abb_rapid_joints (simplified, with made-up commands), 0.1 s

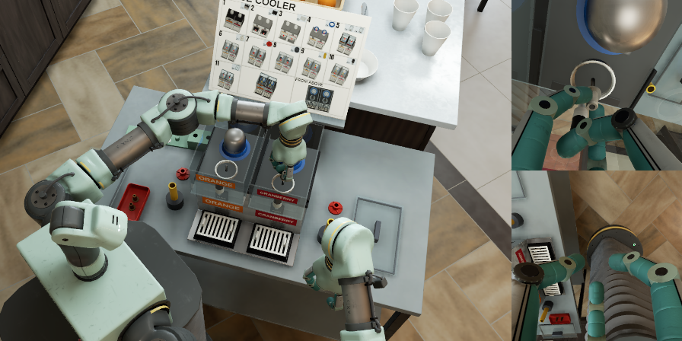R joints 113 61 -81 113 -127 146 -2, 393 -327 406, 0 0 -100, -100 0 0, 31, tips 0 -23 147, 20 12 147, -21 12 147. L joints 98 5 -93 56 -117 111 8, 604 10 273, -1 -3 -100, 99 -13 0, 22, tips 0 -28 102, 12 -7 148, -12 -7 148. Torso joints 384. Base. Camera -34 -498 1512, 39 38 -84, 74 -67 4
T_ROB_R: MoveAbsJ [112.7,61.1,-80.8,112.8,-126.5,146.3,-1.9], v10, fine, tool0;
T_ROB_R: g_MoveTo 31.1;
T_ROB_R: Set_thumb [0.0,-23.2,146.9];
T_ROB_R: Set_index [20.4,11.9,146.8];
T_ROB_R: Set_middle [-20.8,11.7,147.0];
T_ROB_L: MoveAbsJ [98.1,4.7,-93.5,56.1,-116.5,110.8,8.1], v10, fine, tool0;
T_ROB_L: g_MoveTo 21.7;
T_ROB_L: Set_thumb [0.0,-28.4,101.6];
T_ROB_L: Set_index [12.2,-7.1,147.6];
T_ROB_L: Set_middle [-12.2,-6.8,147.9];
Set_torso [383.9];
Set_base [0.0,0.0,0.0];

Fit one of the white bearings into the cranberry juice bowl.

T_ROB_R: MoveAbsJ [112.7,61.1,-80.8,112.8,-126.6,146.3,-2.0], v10, fine, tool0;
T_ROB_R: g_MoveTo 30.9;
T_ROB_R: Set_index [20.1,11.3,146.8];
T_ROB_R: Set_middle [-20.1,11.5,147.0];
T_ROB_L: MoveAbsJ [97.4,4.9,-93.3,56.2,-116.5,110.1,8.3], v30, fine, tool0;
T_ROB_L: g_MoveTo 6.7;
T_ROB_L: Set_thumb [0.0,-28.3,101.6];
T_ROB_L: Set_index [5.5,-5.7,144.8];
T_ROB_L: Set_middle [-6.6,-6.9,145.8];
